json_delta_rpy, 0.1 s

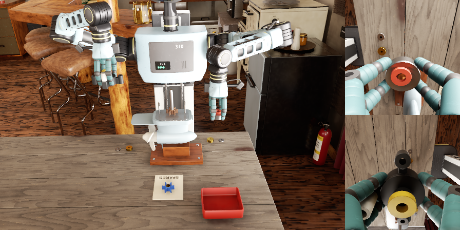R 446 -218 326, 0 0 -100, -100 1 0, 41, tips 19 -28 131, 19 29 131, -19 28 131, -19 -28 131. L 431 168 168, -1 0 -100, 100 -1 -1, 31, tips 19 24 131, 19 -23 131, -19 -23 131, -19 24 131. Base. Camera 1439 31 714, -88 -3 -48, -1 100 -4

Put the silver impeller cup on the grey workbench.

{"right": {"grip": 0.24}, "left": {"position": {"x": 0.0, "y": -0.4, "z": -9.5}, "grip": 0.14}}
